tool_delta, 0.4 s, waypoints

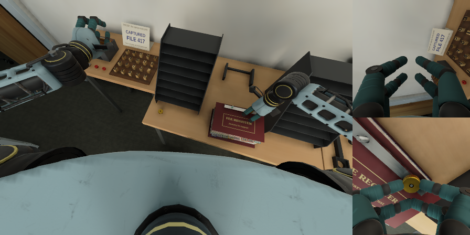R 353 537 240, 1 100 1, 85 -1 53, 19, tips 19 -17 107, 19 18 108, -19 5 108, -19 -5 108. L -269 283 457, 6 17 98, -1 98 -17, 13, tips 19 15 131, 19 -15 131, -19 -15 131, -19 15 131. Base. Head 4 67. Camera 616, 0 92 39, 100 0 0

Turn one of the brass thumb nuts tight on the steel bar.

R500496500501501526486t500508494i500486489m500486488r500512488 L500500500500500500499t500499500i500500500m500501500r500500500 B500500500
